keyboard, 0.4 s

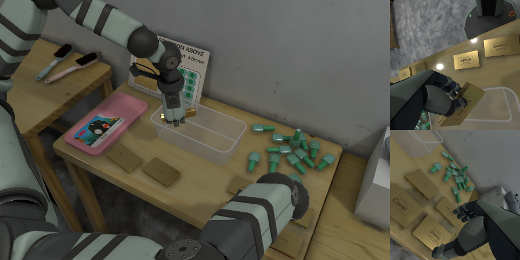R 191 698 410, -7 99 -8, 55 10 83, 72, tips 13 -3 104, 18 82 105, 3 82 105, -10 82 102. L -66 637 691, 2 81 58, -13 -58 81, 7, tips 14 -29 104, 20 -49 105, 4 -48 105, -10 -47 102. Base. Camera 795, -1 71 70, 100 1 0

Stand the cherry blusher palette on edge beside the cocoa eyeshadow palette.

R> d23 f29 s16 i5 q3 l4 L> a1 f4 w26 k4 q15 x7
